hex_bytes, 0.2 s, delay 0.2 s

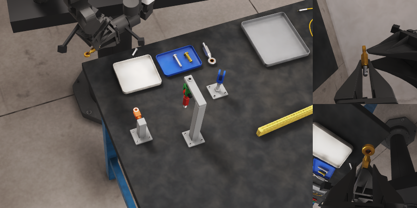R -157 1347 1107, 36 92 15, -74 18 65, 32. L -141 1364 1121, -81 3 -59, -11 -99 11, 13. Camera 1452, 4 84 54, 100 -5 0

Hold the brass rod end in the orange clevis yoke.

7B67DB73A8808287C8920800800800800800800E2C
